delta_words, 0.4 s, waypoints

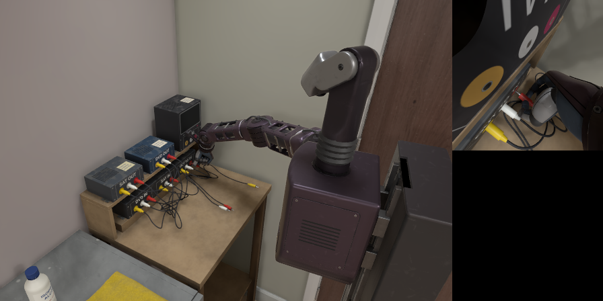R -106 772 1145, -44 86 -24, 32 40 86, 1, tips 15 29 91, 15 48 92, 5 38 53, -9 36 47, -18 35 43. Base. Camera 1619, 1 51 86, 100 -3 0

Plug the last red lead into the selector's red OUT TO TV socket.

R left 2 up 1 away 1 tipaway 1 cw 3 tipleft 2 close 1t500507497i501493496m500500500r500499500l501499501 B500500500
